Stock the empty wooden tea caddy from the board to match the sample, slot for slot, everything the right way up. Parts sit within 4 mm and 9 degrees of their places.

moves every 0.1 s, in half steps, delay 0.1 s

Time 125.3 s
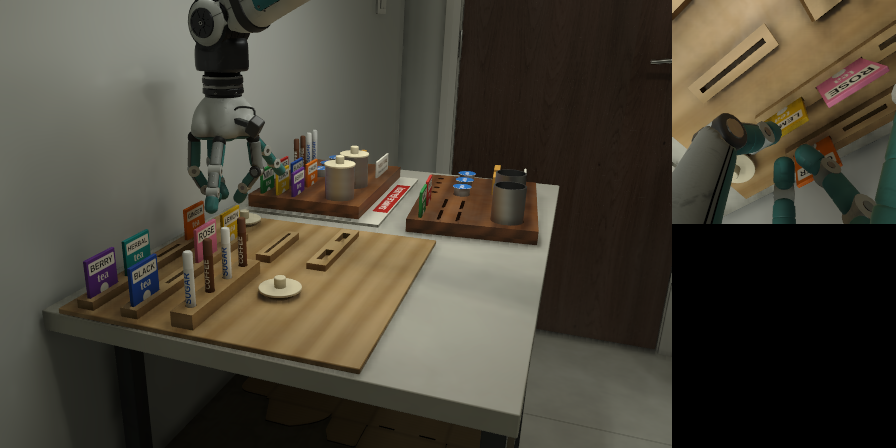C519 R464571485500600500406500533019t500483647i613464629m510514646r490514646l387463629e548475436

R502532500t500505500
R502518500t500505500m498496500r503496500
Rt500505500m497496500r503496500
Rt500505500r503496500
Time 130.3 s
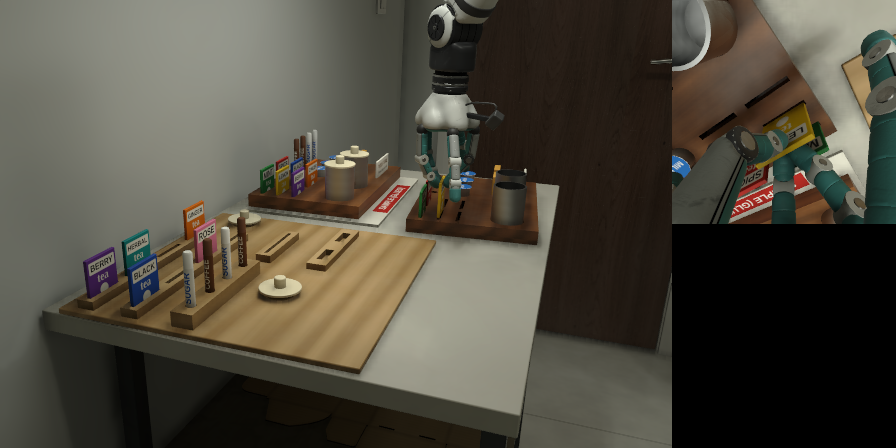C519 R552573515499600501403498525004t500491647i591470645m507508647r494508647l404469642e589439452

R500510498
R502510498
R502510498
R502508500
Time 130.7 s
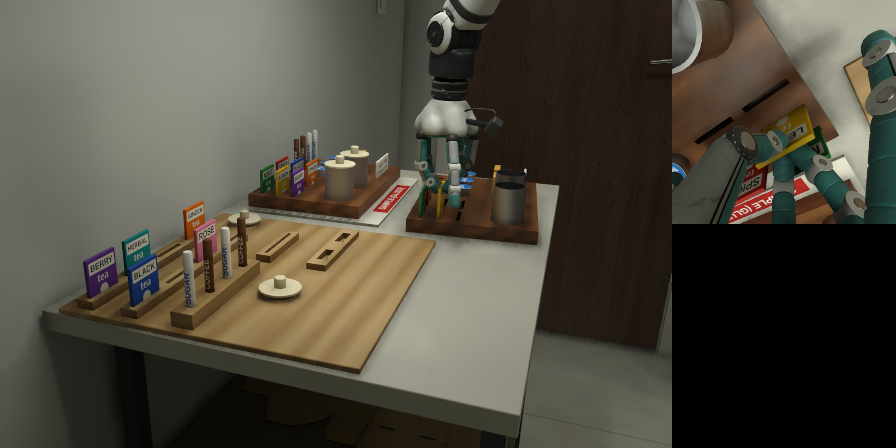C519 R552576515499600501403499525004t500491647i591470645m507508647r494508647l404469642e588440453

R502506500
hold
Rr506495496
hold
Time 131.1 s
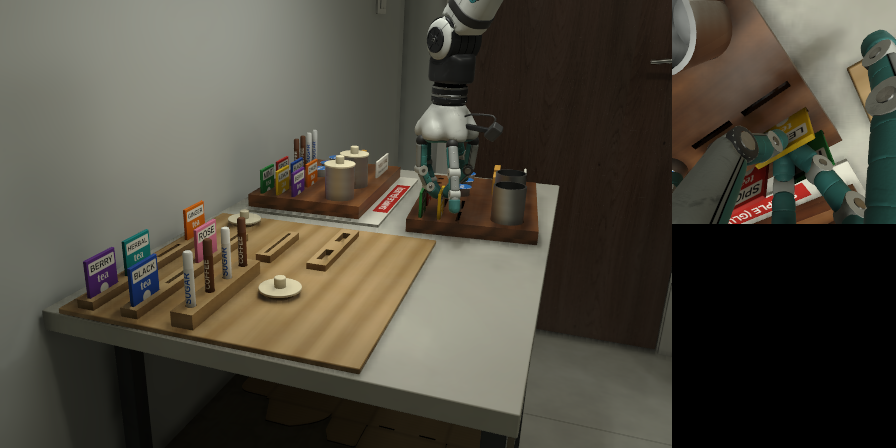C519 R552577515499600501403499525004t500491647i591470645m507508647r494508647l404469642e588441453

hold
R500500498t500504498m498497498r503497497
Rt500501500m499500500r500499500
Rt500499500m500501500r499500500
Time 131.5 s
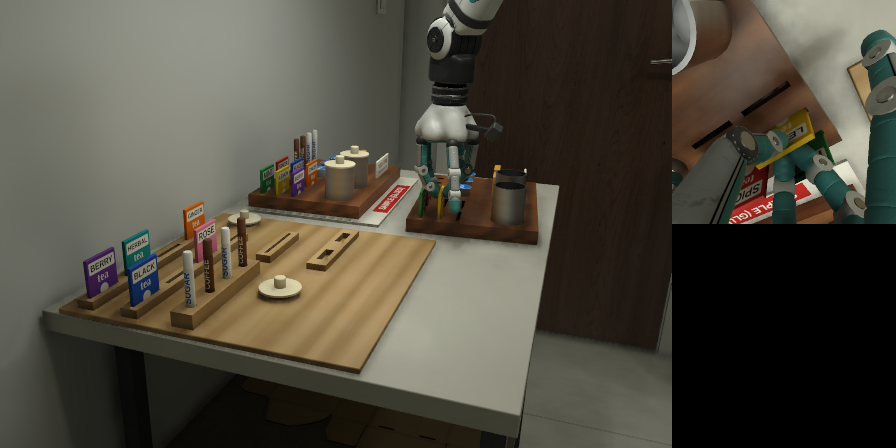C519 R552577515499600501403498525004t500491647i591470645m507509647r494508647l404469642e588441453

R502498498r499501500
Rt500499500m501501500
Rt500499500r499501500
Rt500496500m502503500r498504500
Rm502502500r498504500
Rt500496500i506498496m501501500r498503500l495499497
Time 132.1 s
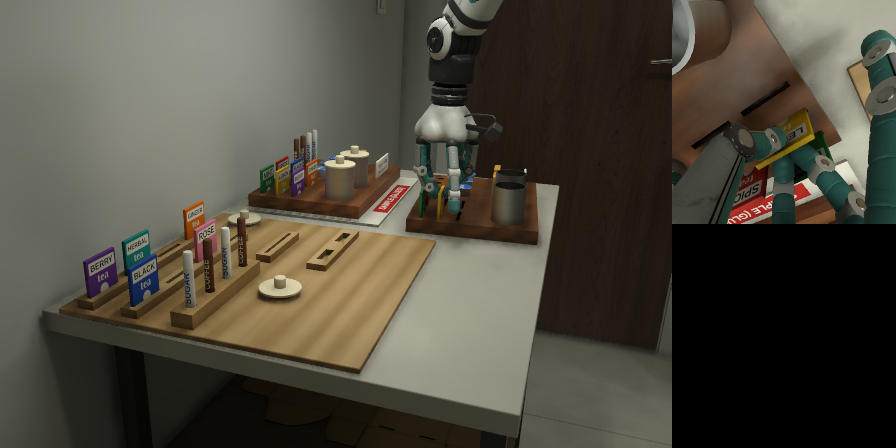C519 R552577515499600501403499525010t500488647i591470645m509511647r492511647l404469642e588441453

R502490498t500499500i513496492r499500500l491497494
R500468498t500497500i516495489m501502500r499502500l488496491
R489450489i513496491
R459446465i511497492l495498496
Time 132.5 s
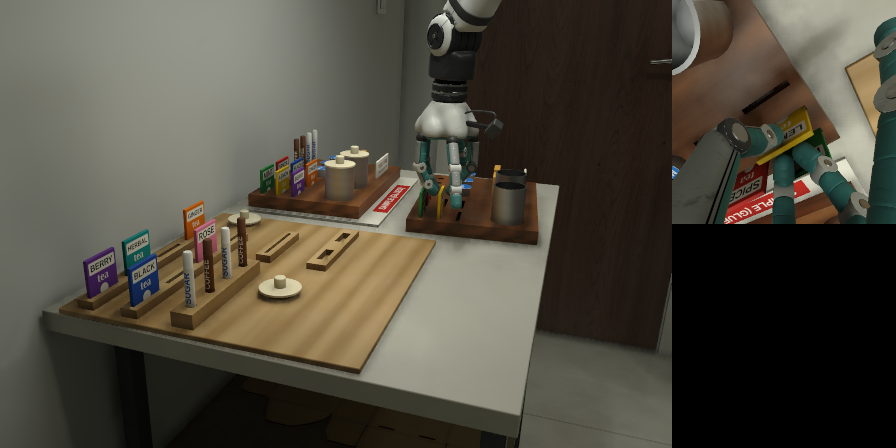C519 R552573515499600501403498525015t500485647i603466637m510512647r490513647l395466636e589437451

R430454443i507498494r499501500l496499496
R412466428498502500500i505499496m500501500l496499496
R404478421l496499496
R402484419500502500500
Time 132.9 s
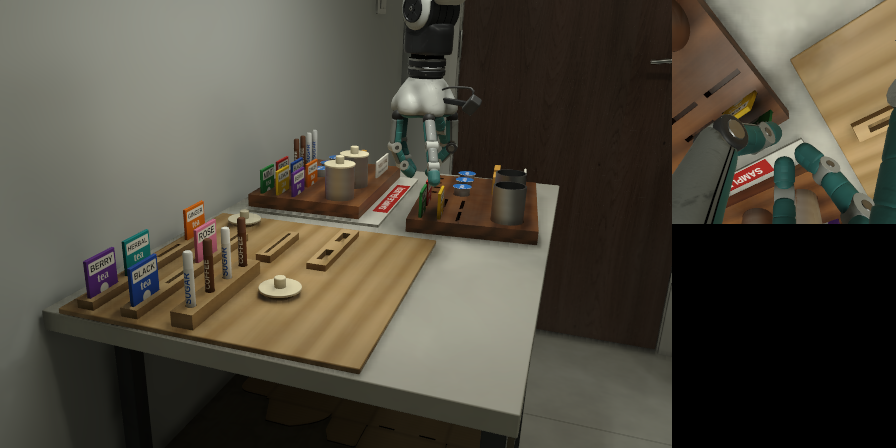C519 R536565502499600501404499526018t500483647i612464630m510514647r490514647l390464631e582433441

R402490421500502500500
R404492421
R404494421498504500500
R402496421
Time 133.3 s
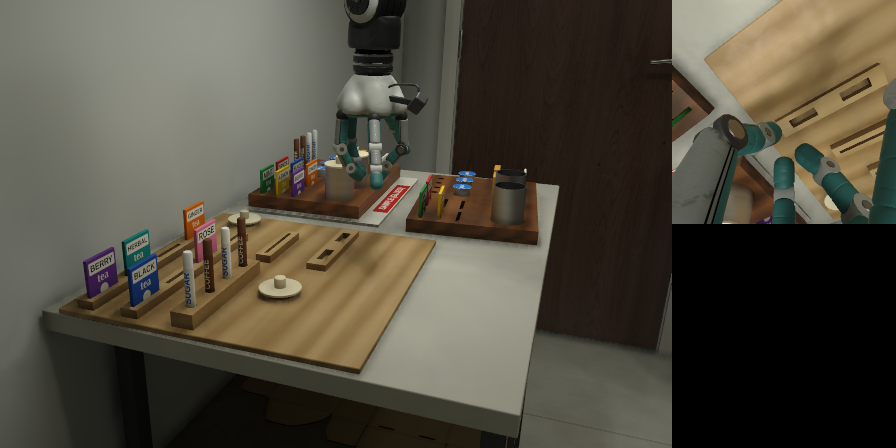C519 R514563485500600501404499528019t500483647i613464630m510514647r490515647l388464629e572435433

R402498421500502502500
R402498421500502502500
R402498421498504500500
R404502421
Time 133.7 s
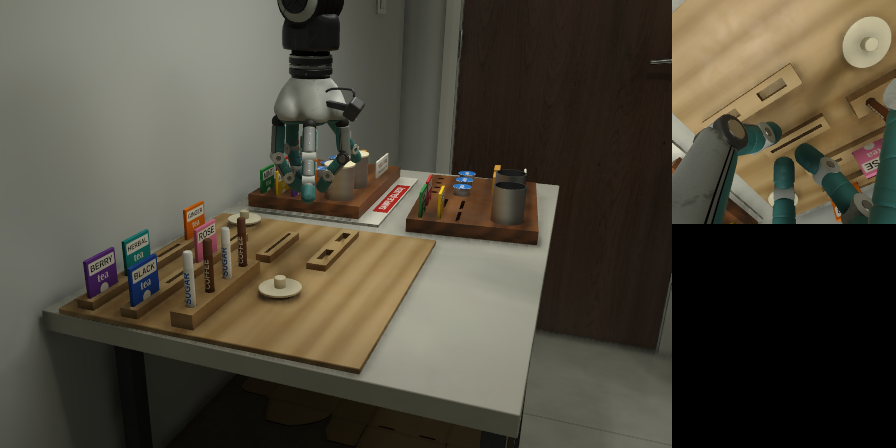C519 R491562467500600501405500530019t500483647i613464630m510514647r490515647l388464629e562440425

R404502421500502502500
R402502421500502502500
R402504423
R404510425498502500500
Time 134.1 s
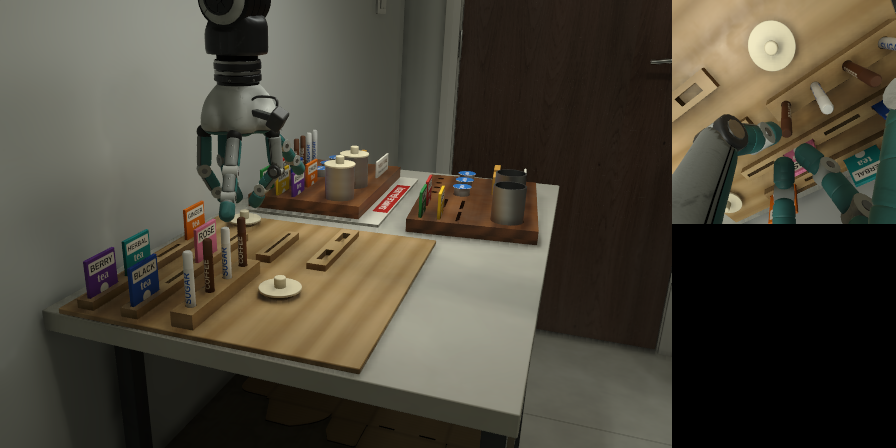C519 R469563450500600501405500532019t500483647i613464630m510514647r490515647l388464629e550450418

R408514427
R421518436500502502500
R440520450500502502500
R464524471
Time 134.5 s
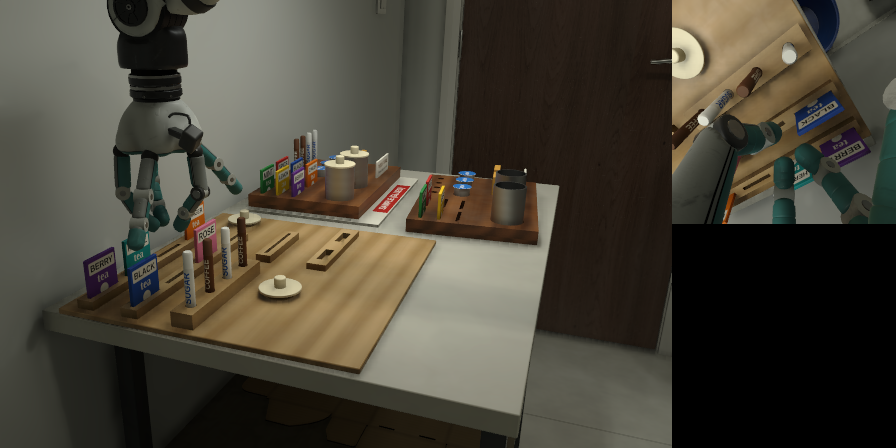C519 R450567434501600500406500533019t500483647i613464630m510514647r490515647l388464629e541466412

R483524487
R496512496
hold
hold
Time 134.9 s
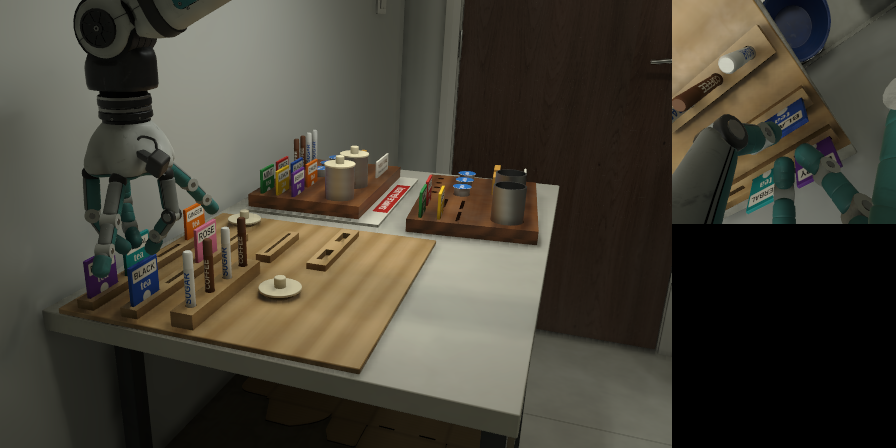C519 R446571431500600500406500534019t500483647i613464630m510514647r490515647l388464629e539471411

hold
hold
R502498502
R504498504
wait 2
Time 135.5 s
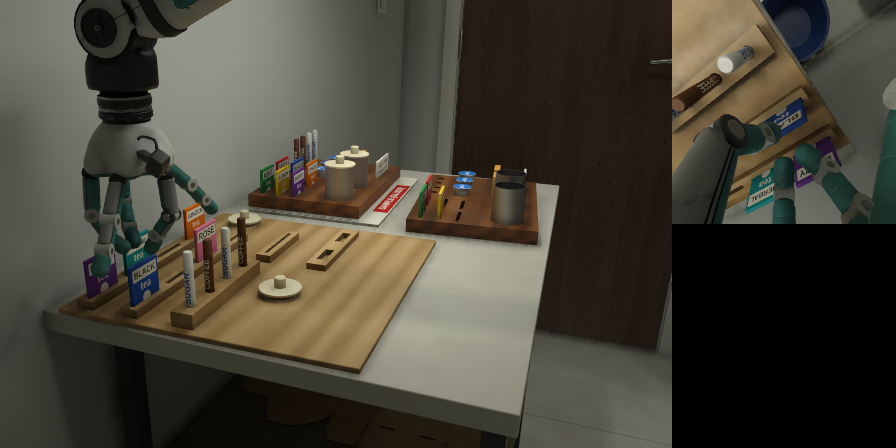C519 R446571431500600500406500534019t500483647i613464630m510514647r490515647l388464629e539471411

R504498502
hold
Rt500502500m499499500r501499500
R502510502t500505500m497496500r503496500
R502528500t500506500r503495500
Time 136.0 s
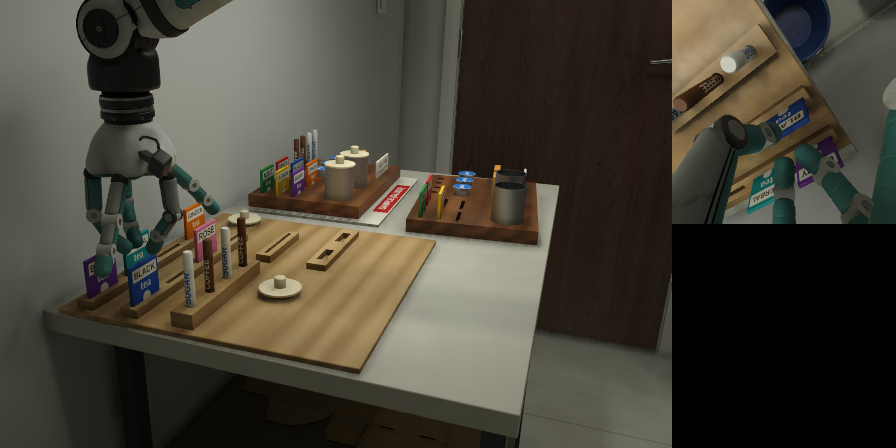C519 R446572432500600500406500534016t500485647i613464630m510513647r490514647l388464629e539471411

R502532500t500506500m496495500r504495500
R502522500t500506499m496495499r504495499
R504510502t500506499m496495499r504495499
Rt500501500m496495501r504494501
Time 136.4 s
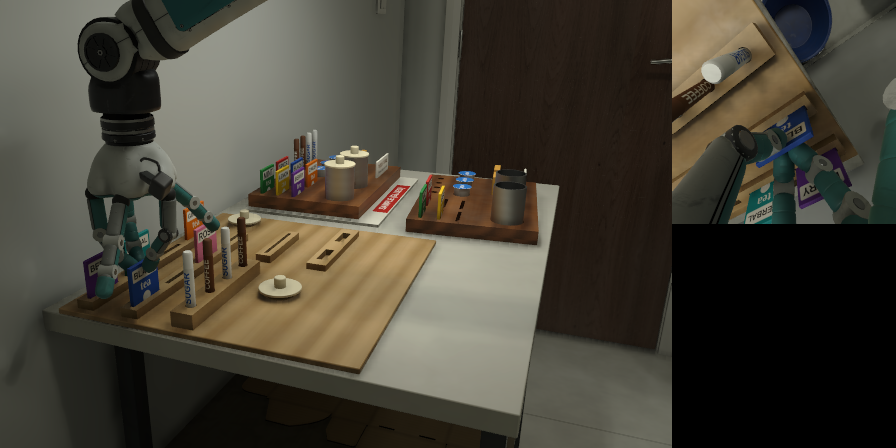C519 R446578431500600500406500534005t500491647i613464630m507509648r493509648l388464629e538475411

Rt500503498m498497498r502497498
R502500500t500507495i497500502m496495495r504495495l504501504
Rt500508495i494502506m495495494r505495494l506502505
Rt500509496m495494495r505494495
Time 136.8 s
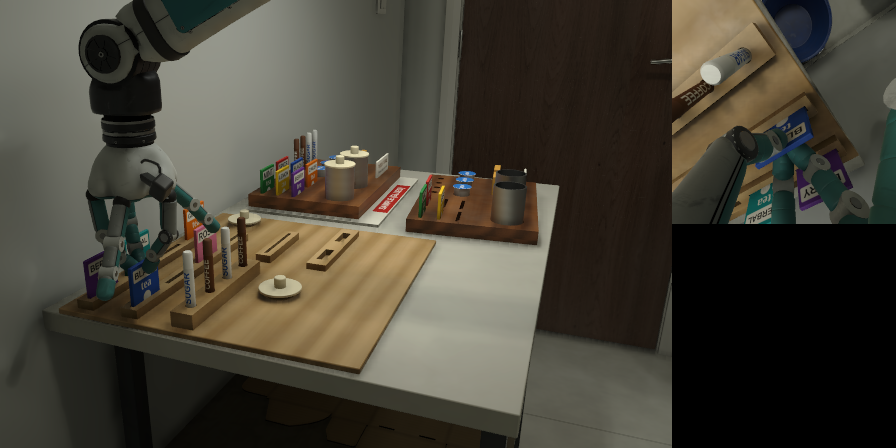C519 R446578431500600500406500534004t500492646i610464632m506509647r493509647l390464632e538475411

Rt500507497i494502505m495493496r505493496l506502505
Ri494502505l506502505
Rt500507496i494502505l506502504
Ri494502504l506502504
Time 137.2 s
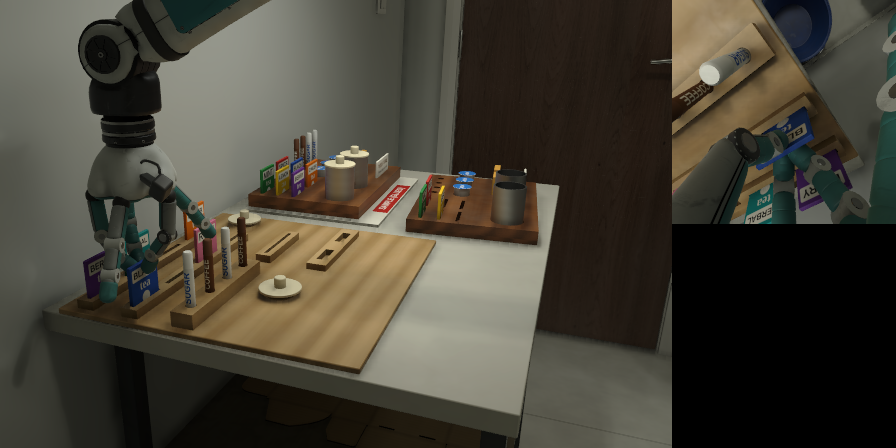C519 R446578431500600500406500534004t500492647i603467637m506509648r493509648l397467638e538475411

Rl506502504
R504480502l507502504
R504458504i496501502l507502504
R515432513i494502503l506502503
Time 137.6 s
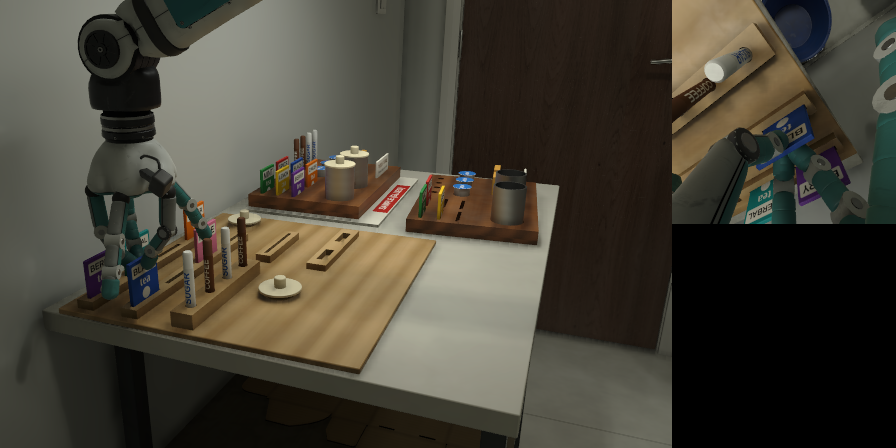C519 R446574432500600500406500534003t500492647i598468641m506509648r493509648l405469642e539472411

R532416526l506502503
R554414546500498500500i495502503
R571428565i495501502
R584446576
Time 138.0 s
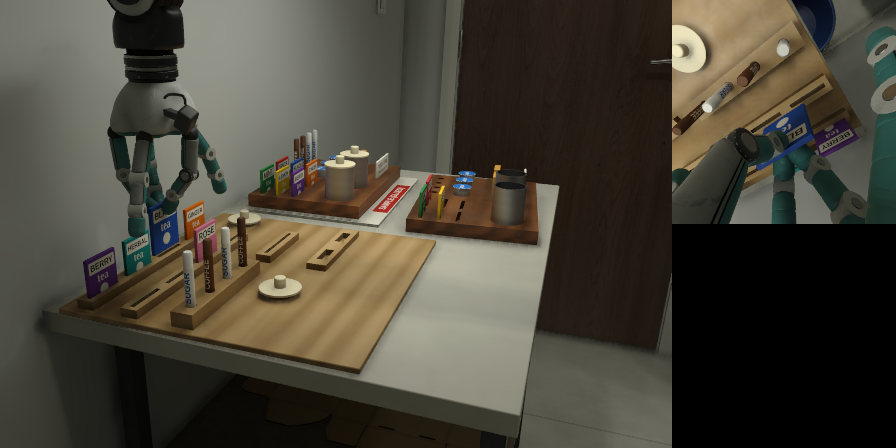C519 R456557441499600500405499533003t500492647i592470644m506509648r493509648l410471645e547454415

R590460580
R590470582500498500500
R592476581
R592482583500498498500
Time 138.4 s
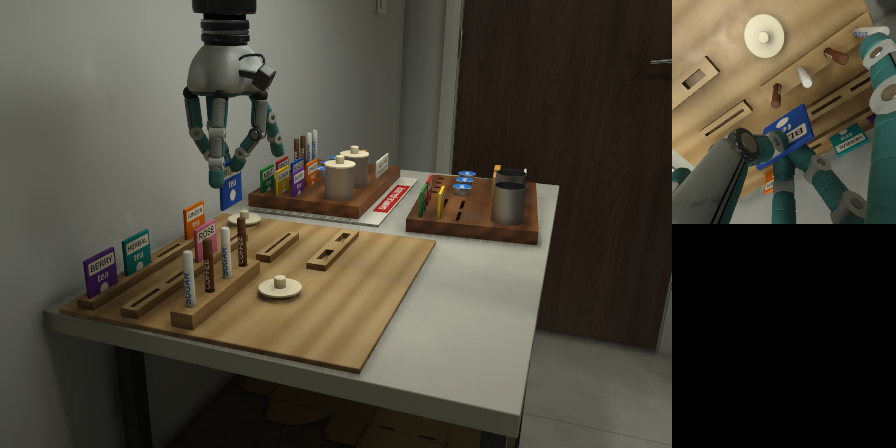C519 R476550459499600500405499532003t500492647i589471645m506509648r493509648l411471645e559440421

R592488583
R594492583500498498500
R594494583
R592496583500498500500
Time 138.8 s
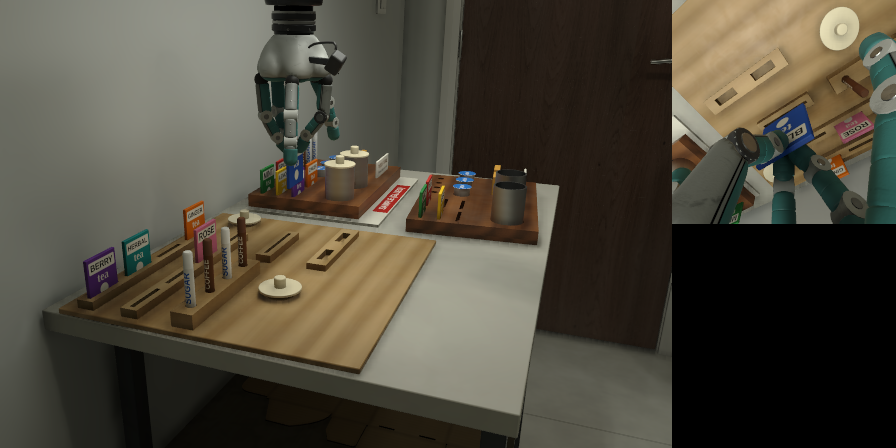C519 R496548477500600500405500530003t500492647i589471645m506509648r493509648l411471645e570434428

R592496583
R594498583t500508496r505494496
R594498583502498500500
R592498583
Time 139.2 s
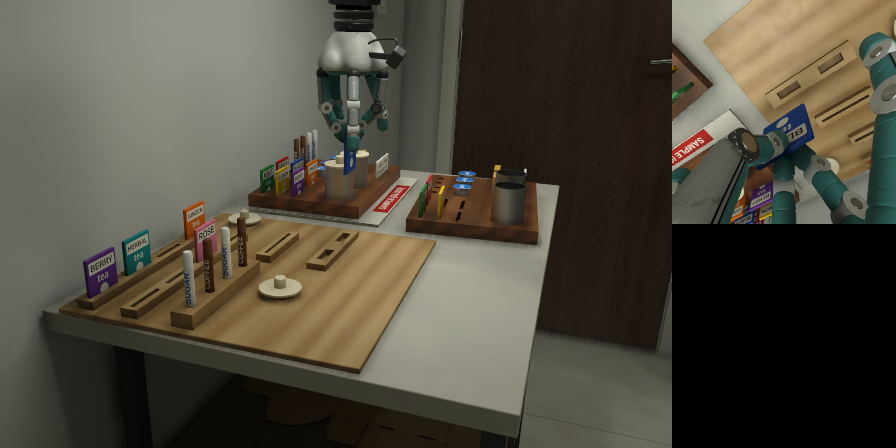C519 R517548496499600500404499529003t500492647i589471645m506509648r494509648l411471645e579431435

R592498581500498498500
R592498581500498498500
R592500583
R592500581
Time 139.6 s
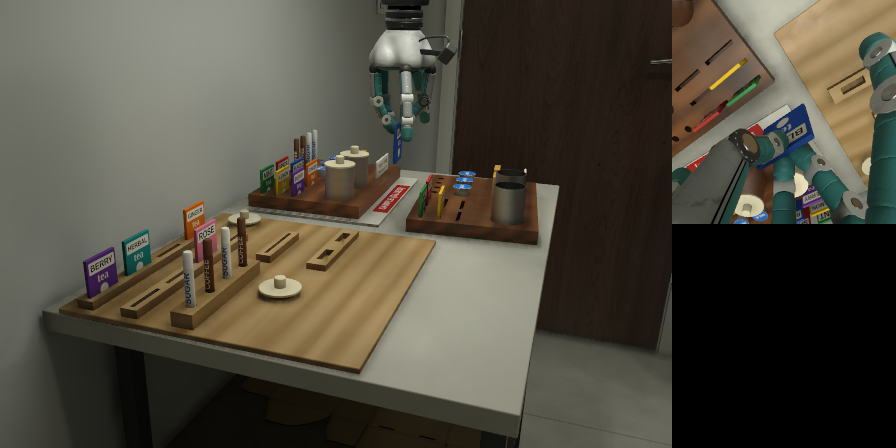C519 R537548514500600499404500528003t500492647i589471645m506509648r494509648l411471645e587432443

R592502581502498500500
R581528570
R566564555t500508495m495494496r505495496
R543582535
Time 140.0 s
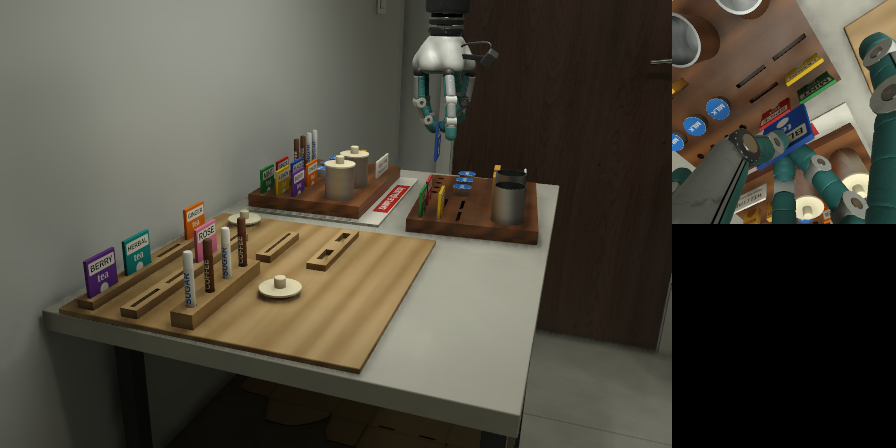C519 R555555530499600499404500527004t500492647i589471645m506509648r494509648l411471645e593438453

R521584518
R508568505
R502546500
R500524496
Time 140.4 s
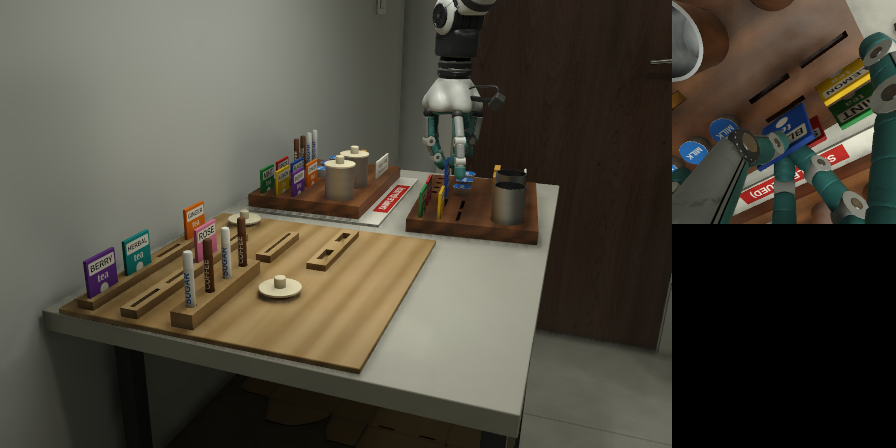C519 R557571533500600500404500527004t500493646i589471645m506509648r494510648l411471645e592446459

hold
hold
R502496498
hold
hold
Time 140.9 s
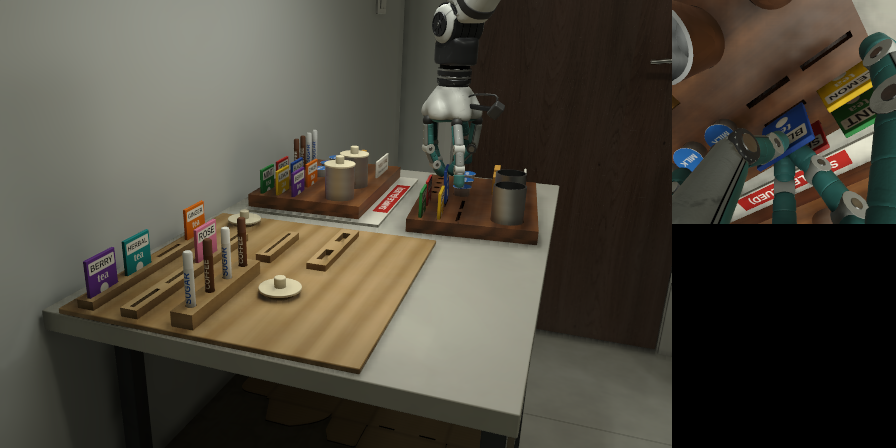C519 R557572533500600500404500527004t500493646i589471645m506509648r494510648l411471645e591446460

hold
R500498494
hold
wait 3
R502500500500502506500
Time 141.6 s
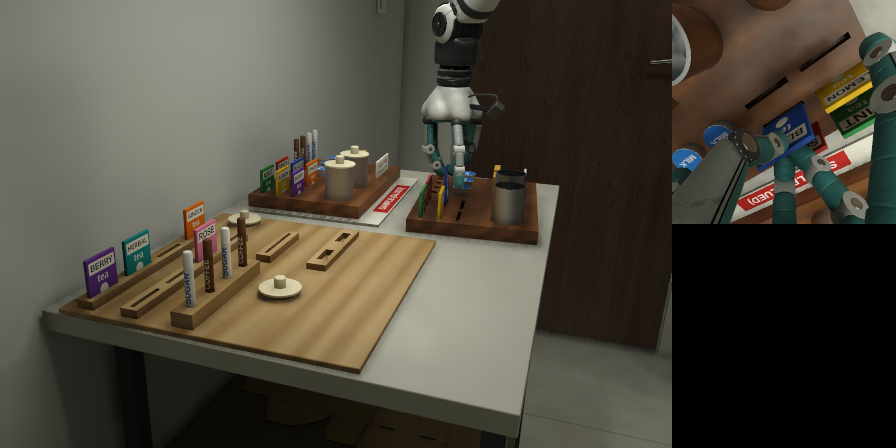C519 R557572532500600500404500527004t500493646i589471645m506509648r494510648l411471645e591446459

R504504500501504508500
R506508500
R502510496500502502500
R500510496
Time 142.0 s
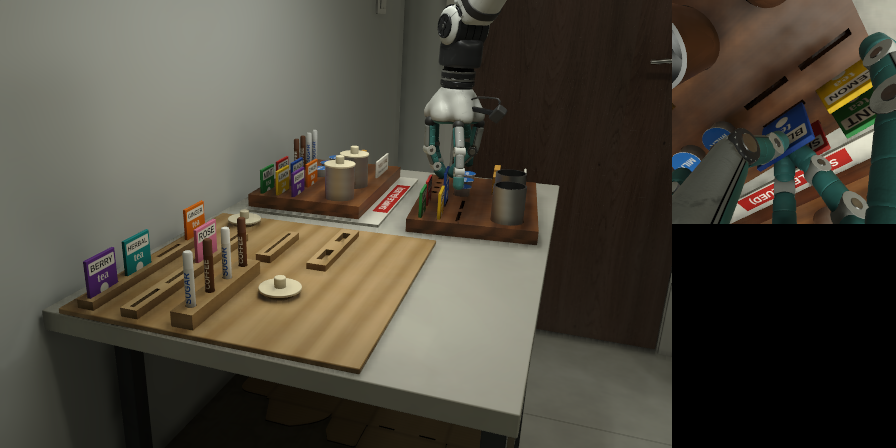C519 R558573532496600500404496529004t500493646i589471645m506509648r494510648l411471645e592446460

R500508498m494494496r505495497
R502508498
R502508498
R502510498m494493495r505494496
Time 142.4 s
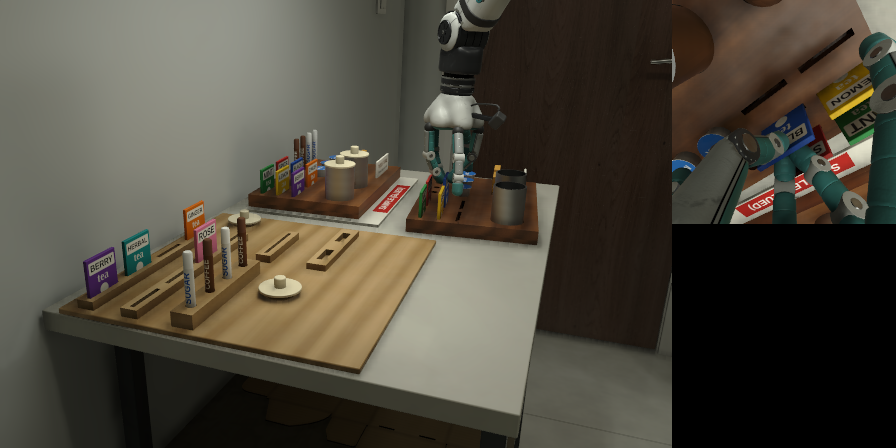C519 R558576532496600500404496529004t500493646i589471645m506510648r493510648l411471645e592448461

R500506498
hold
hold
Rm494494496r504495497
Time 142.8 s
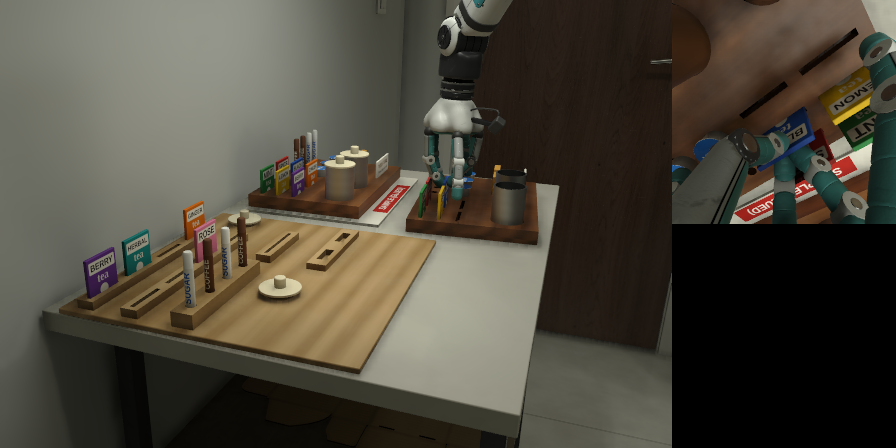C519 R557577532496600500404496529004t500493646i589471645m506510648r493510648l411471645e592448461

R502500498t500504498m497497498r502498498
Rt500499500m501500500r500501500
R502498498
Rt500499500m500501500r499500500
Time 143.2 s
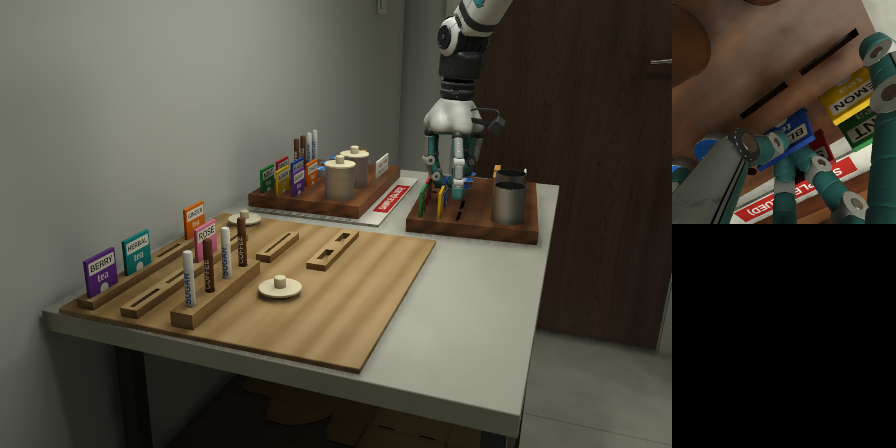C519 R557577532496600500404496529006t500492647i589471645m507510648r493511648l411471645e592448461

Rt500499500m500501500r499501500
Rt500498500i502500499m501501500l498500499
Rt500494499i504499498m503503499r498503499l496499498
Rt500494500i512496494m502502499r499502499l487496493
Rt500496500i513496492m501501499r499501499l484495490
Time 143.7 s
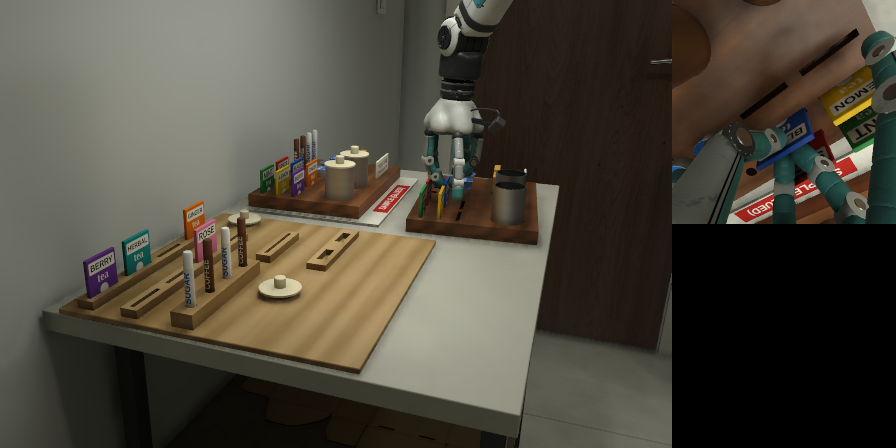C519 R557577532496600500404496529013t500487646i593470643m509512648r491513648l406470643e592448461

R500488498i515495490r500500499l485495490
R500466496t500497500i512496491m501501499r499501499l489496491
R487450487l492497493
R457448465i506498495
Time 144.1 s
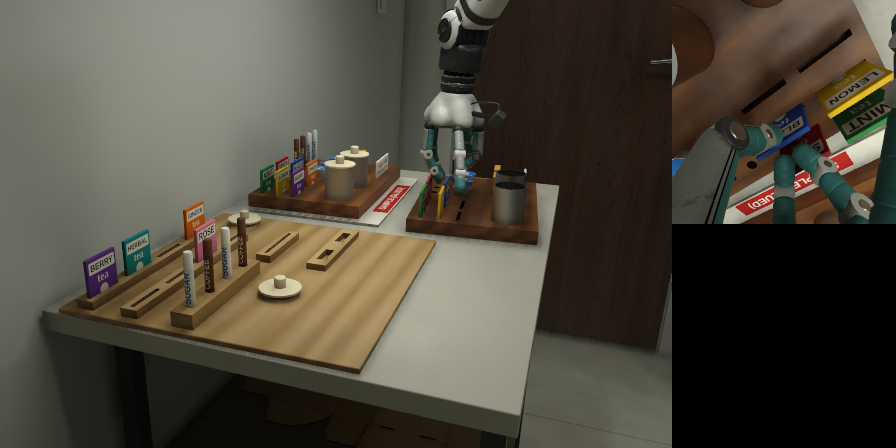C519 R556572531496600500404496529016t500483646i609464632m509513647r491513646l391465632e592445459

R430456443m501501500l497499497
R413468430500500502500
R406478427
R404484425500502504500i501500499
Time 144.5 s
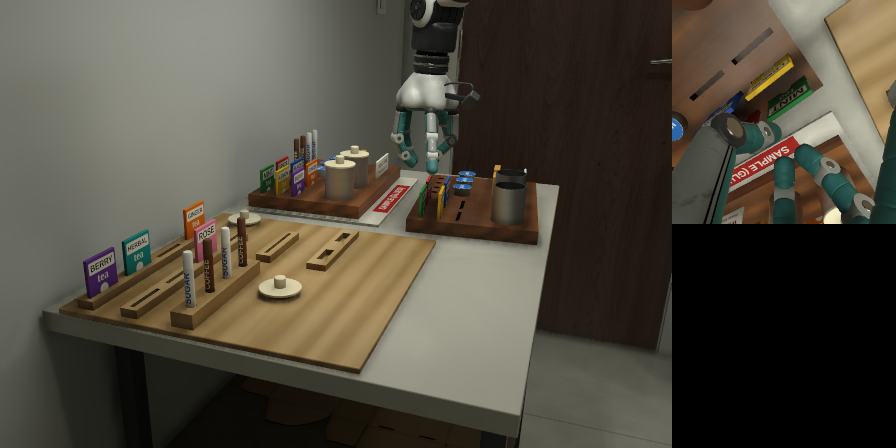C519 R538565518495600501405495529018t500483646i612464630m510514647r490514646l388464629e585439450

R402488423
R404490423500500504500
R404492425500500504500
R404494425500502504500
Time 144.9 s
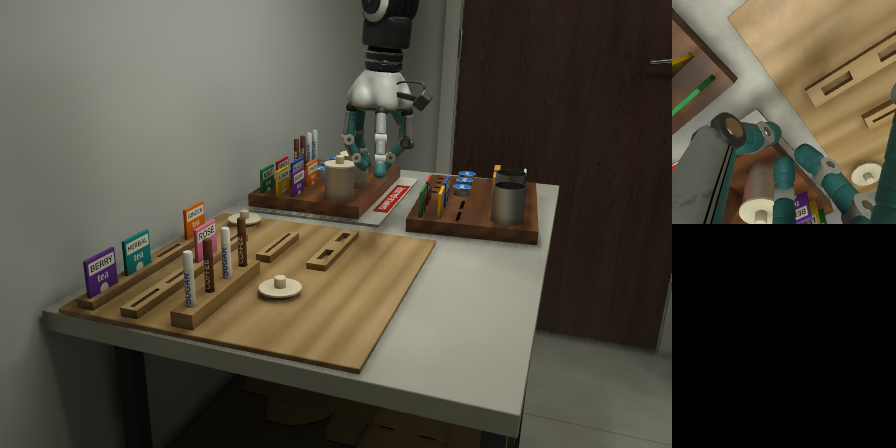C519 R516563501493600502405493530018t500483646i612464629m510514647r490514646l388464629e576438441

R402496423500502504500
R402498423500500504500
R404498425502500504500
R406498425502502504500
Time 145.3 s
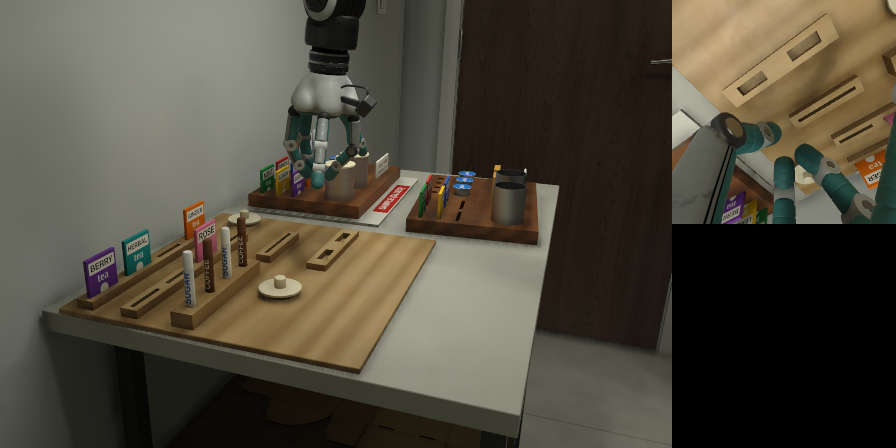C519 R494562484491600503405490531018t500483646i613464629m510514647r490514646l388464629e567440434

R404498425500502506500
R402500427
R404500427500500504500
R404502425502500504500
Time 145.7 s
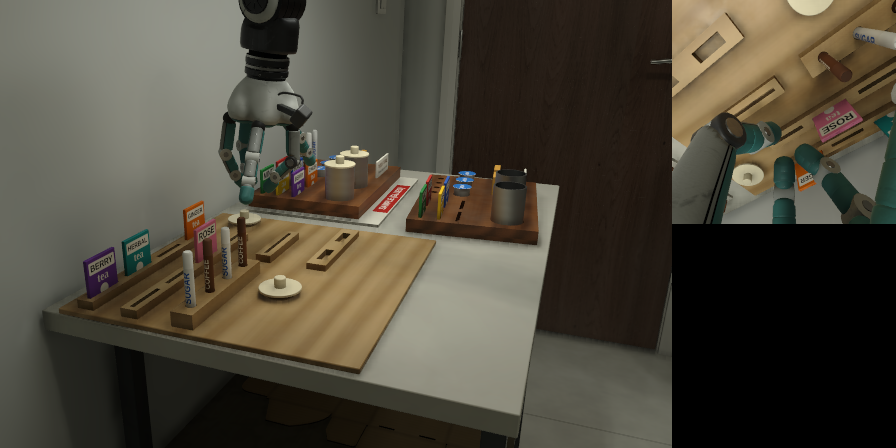C519 R472563468489599504406488532018t500483646i613464629m510514647r490514646l388464629e557446426

R404502425502502506500
R404504425
R404506427500500504500
R406510427500500504500
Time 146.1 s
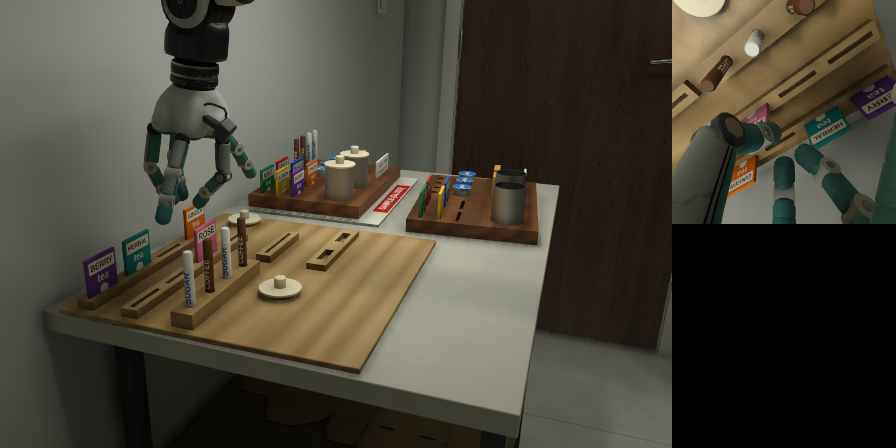C519 R450564451486599505407485533018t500483646i613464629m510514647r490514646l388464629e546458419

R413512432
R423516442
R443520456500500504500
R466524474
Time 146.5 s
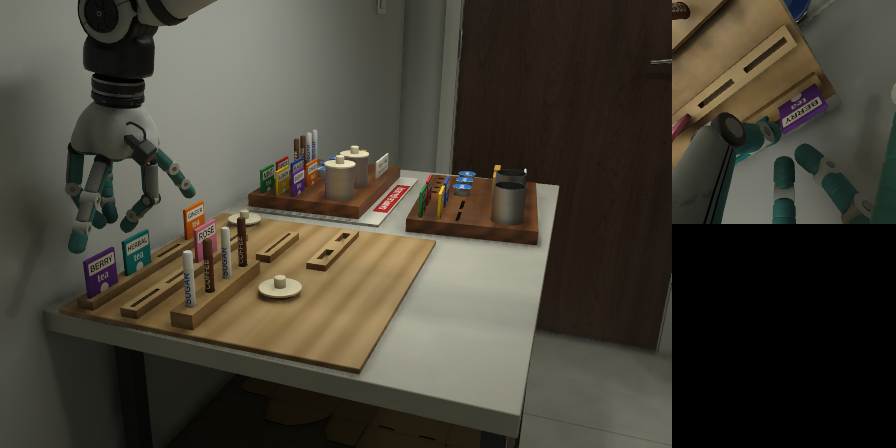C519 R433568438485599505407484533018t500483646i613464629m510514647r490514646l388464629e538476413

R485520487
hold
hold
hold
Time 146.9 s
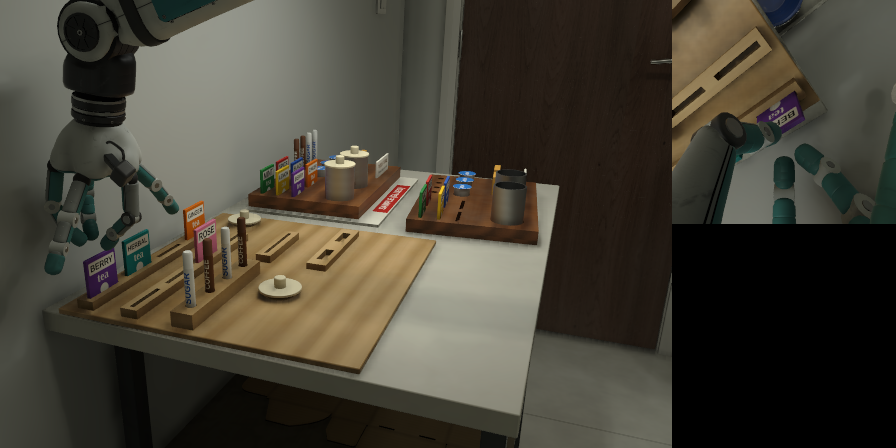C519 R431571436484599505407483533018t500483646i613464629m510514647r490514646l388464629e537481412

R502498502
hold
hold
hold
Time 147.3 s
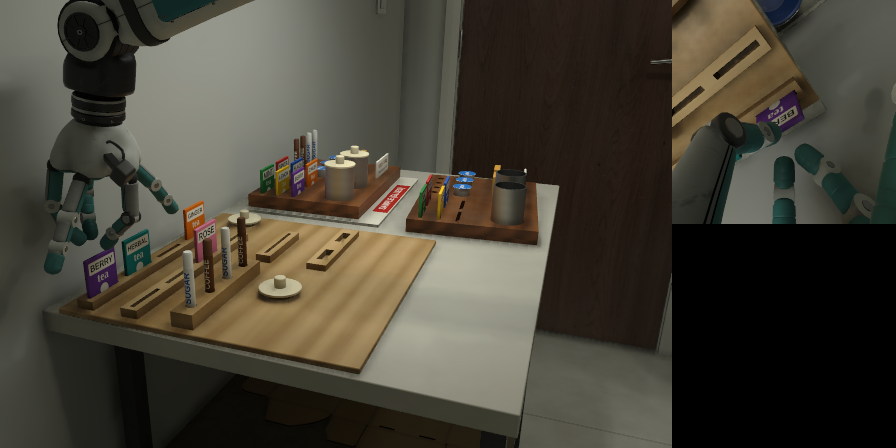C519 R431571436484599505407483533018t500483646i613464629m510514647r490514646l388464629e537482412

hold
R506498504
hold
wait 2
R504514502500502498500t500502500m498498500r501498500
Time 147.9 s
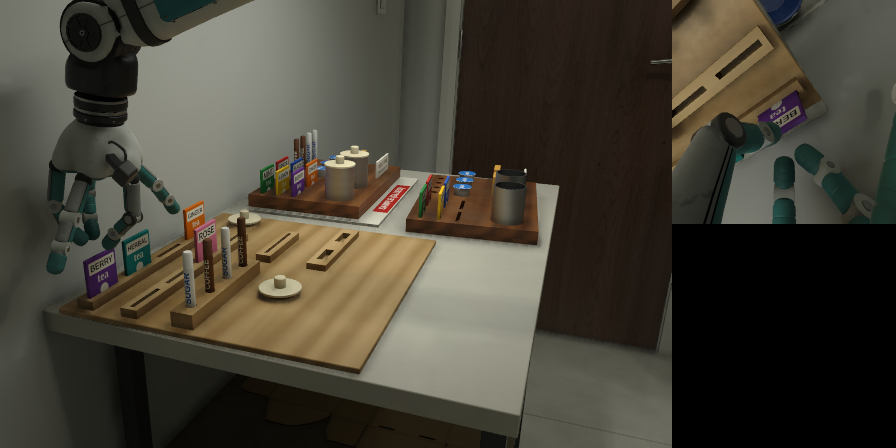C519 R431571437484599505407483533018t500483646i613464629m510514647r490514646l388464629e537481412

R504532502t500504500m497496500r503496500
R502532500t500504500
R502518500t500505500m497496500r503496500
Rt500504500m497495500r503496500
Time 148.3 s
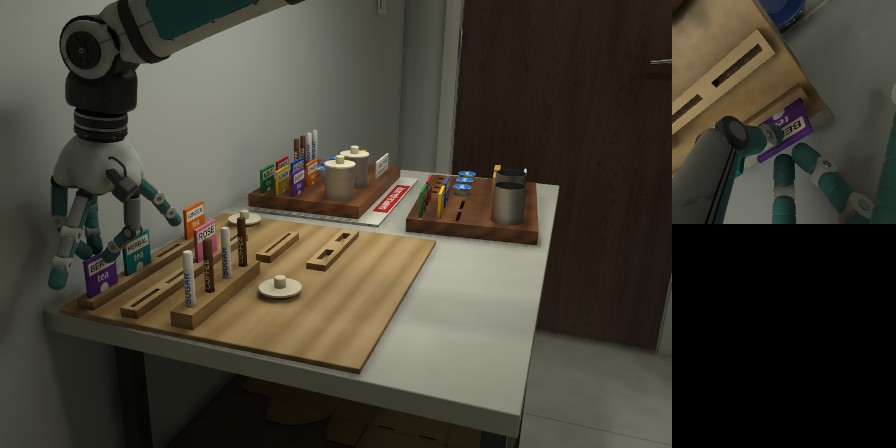C519 R431577437485599505407484534011t500486646i613464629m508511647r492511647l388464629e536487412

Rt500504500m497495500r503496500
Rt500505500m496495500r504495499
Rt500500499m495494501r505494501
Rt500502498m497497497r503496498
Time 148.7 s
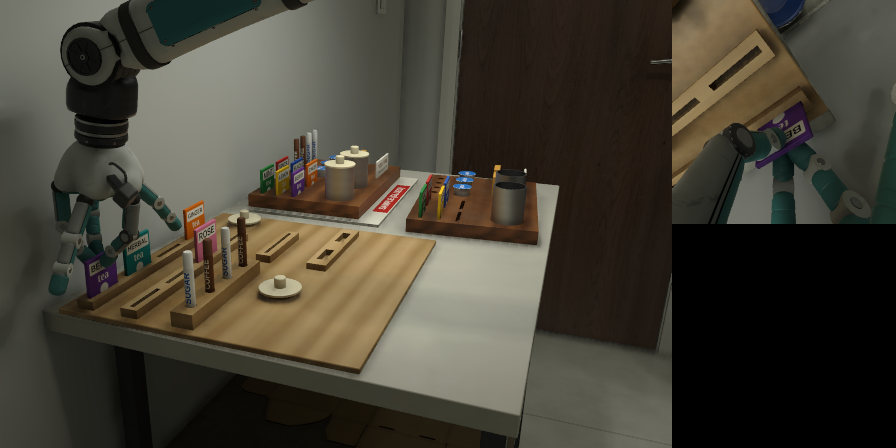C519 R431578437485599506407484534004t500490647i613464629m507508649r493508648l388464629e536487412

Rt500506496i496501504m495494494r505495495l502501502
Rt500508496i494502505m494495493r505495493l505502505
Ri494502505m494494495r506495495l506502505
Ri494502505m494493495l506502505
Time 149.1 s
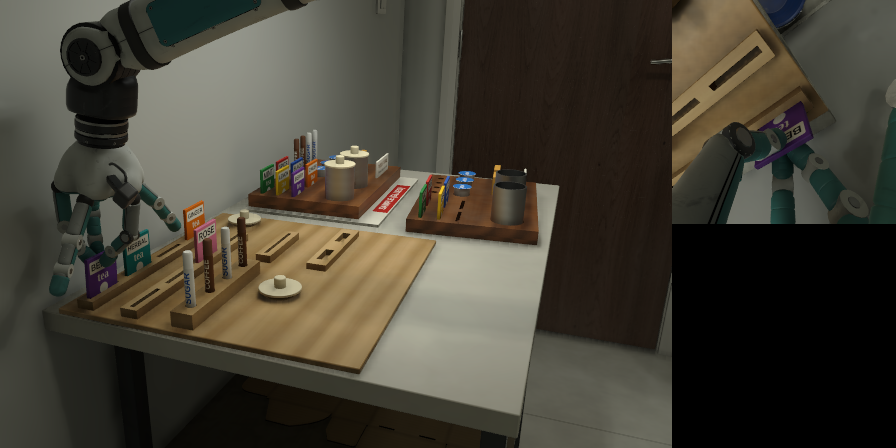C519 R431578437485599506407484534003t500491646i609465633m506507648r494507648l390465632e536487412

Ri494502505r506493495l506502505
R502494502i494502505l506502505
R502474502i494502504l506502504
R504450502i494502504r505494495l506502504
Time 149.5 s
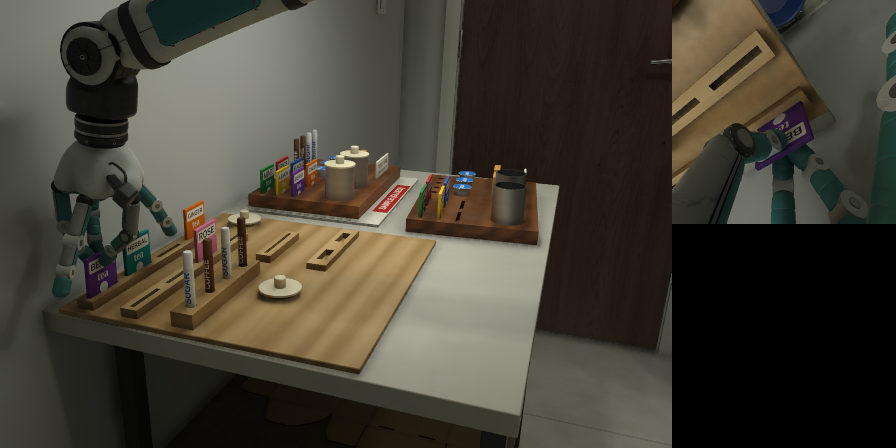C519 R431577437485599505407484534003t500491646i602467638m506507648r494507648l397467637e536486412

R510418505i494502504l507502504
R521400510i494502504r505494496l507502504
R542392523498498498500l507502504
R563404535i498501501l507502504
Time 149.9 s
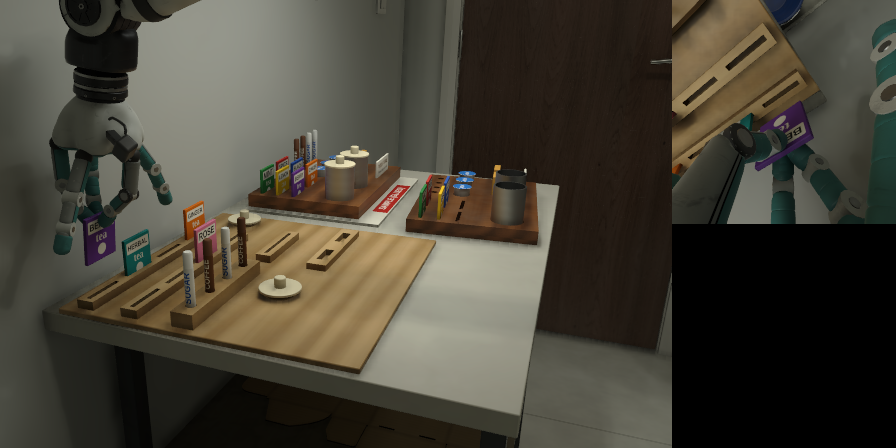C519 R433559438485599505407484533003t500491646i595469643m506507648r494507647l405469642e541467413

R584428550
R599456559500500496500
R607480562i499500500r506494495
R609494562498498496500
